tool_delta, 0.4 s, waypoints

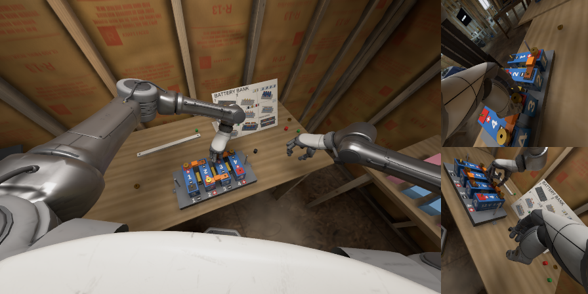R 339 568 348, 0 100 1, -78 -1 63, 29, tips 15 28 134, 26 73 135, 7 73 135, -11 44 71. L -20 635 389, 0 100 -1, 42 1 91, 27, tips 15 -28 134, 25 -70 135, 5 -72 135, -11 -45 64. Base. Head 5 55. Camera 761, 0 82 57, 100 0 0

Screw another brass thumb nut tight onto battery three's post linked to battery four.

R500500500500500500499t500500500i500500501m500501500r500500499 L500500498500500498501t500500500i501498500m501499500r500501507 B500500500 E501500
